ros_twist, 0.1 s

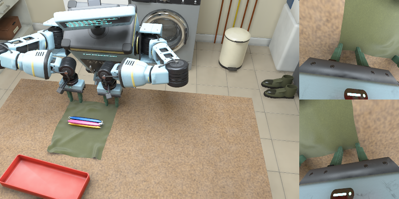R 353 -100 13, 0 0 -100, -5 -100 0, 40. L 361 86 13, 0 0 -100, -3 -100 0, 40. Base. Camera 1291 380 995, -71 -8 -70, -12 99 1

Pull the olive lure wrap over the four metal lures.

right_twist: {linear: {x: 0.000, y: 0.002, z: -0.012}, angular: {x: 0.00, y: 0.00, z: 0.00}}
right_gripper: {position: 0.040}
left_twist: {linear: {x: 0.000, y: 0.000, z: -0.009}, angular: {x: 0.00, y: 0.00, z: 0.00}}
left_gripper: {position: 0.040}
cmd_vel: {linear: {x: 0.000, y: 0.000}, angular: {z: 0.00}}
